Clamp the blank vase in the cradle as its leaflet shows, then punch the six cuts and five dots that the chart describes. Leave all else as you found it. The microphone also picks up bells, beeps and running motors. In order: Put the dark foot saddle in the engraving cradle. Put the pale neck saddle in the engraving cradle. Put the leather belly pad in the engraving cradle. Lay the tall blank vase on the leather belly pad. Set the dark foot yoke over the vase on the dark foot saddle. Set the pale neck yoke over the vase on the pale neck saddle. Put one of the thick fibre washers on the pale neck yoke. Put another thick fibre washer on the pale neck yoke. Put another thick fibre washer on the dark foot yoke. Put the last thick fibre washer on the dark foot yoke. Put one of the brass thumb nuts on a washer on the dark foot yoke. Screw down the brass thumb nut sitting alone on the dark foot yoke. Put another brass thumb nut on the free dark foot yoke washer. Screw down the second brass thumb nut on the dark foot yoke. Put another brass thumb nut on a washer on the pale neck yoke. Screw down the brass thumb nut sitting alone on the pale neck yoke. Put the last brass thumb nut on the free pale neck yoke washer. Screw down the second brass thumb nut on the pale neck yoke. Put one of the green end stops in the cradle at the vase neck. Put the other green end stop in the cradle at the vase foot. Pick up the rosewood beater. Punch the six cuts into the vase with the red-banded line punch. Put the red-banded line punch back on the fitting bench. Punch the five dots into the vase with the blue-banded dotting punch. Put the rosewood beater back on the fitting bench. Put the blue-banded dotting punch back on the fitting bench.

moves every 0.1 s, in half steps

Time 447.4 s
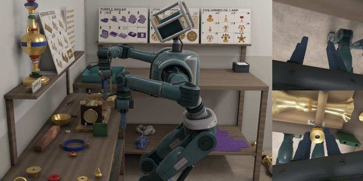C515 R456636749500600501474499596028e480590820 L487646632500600500503500600040e552599595

R500504500501596502500
R500504500501596502500
R500504500501598502500
R500504500501598502500
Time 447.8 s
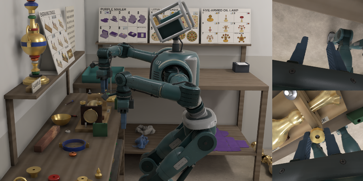C515 R456637749500600501541499591027e480588820 L487646632500600500503500600040e552599595

R500504500501596502500
R500504500501596502500
R498504501500596500500
R498504501500584500500
